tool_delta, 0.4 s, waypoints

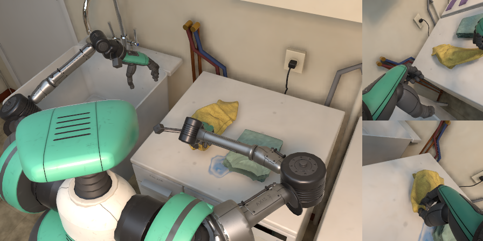R -30 924 778, 1 100 1, 22 -1 98, 0, tips 16 48 121, 19 60 126, 4 55 124, -12 53 122, -28 55 109. L -205 796 982, 1 100 0, -91 0 -42, 72, tips 15 -3 124, 21 -91 125, 4 -91 125, -12 -92 121, -28 -93 108. Base. Camera 1831, -6 71 70, 100 9 0

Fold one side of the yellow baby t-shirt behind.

R509474504500500504500t502522488i500480492m500494497r500500500l500500500 L500500500500500500501t500500500i500500500m500500500r500500500l500499500 B500500500
